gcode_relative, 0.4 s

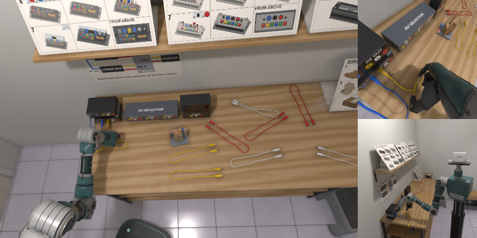R 245 -545 89, 48 3 -87, -75 -50 -43, 38, tips 14 12 115, 15 86 119, 6 43 75, -10 40 66, -21 39 60. Base. Camera -384 -316 1276, 24 -35 -91, -92 -37 -10

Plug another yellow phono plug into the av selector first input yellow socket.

G91 G1 X-13.9 Y12.7 Z6.8 A-0.2 B0.1 C3.6 S53.8
M100 (thumb) 2.3 -7.0 3.2
M100 (index) 0.1 3.7 0.8
